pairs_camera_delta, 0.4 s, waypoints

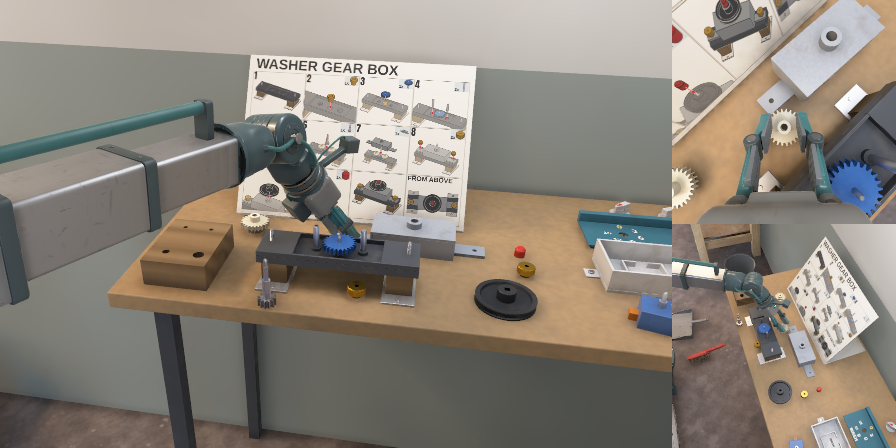R 10 11 970, 43 56 71, 63 37 -68, 32. Camera 507, 2 -88 -47

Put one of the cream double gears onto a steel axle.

position x=-1 y=-1 z=-1 grip=-32
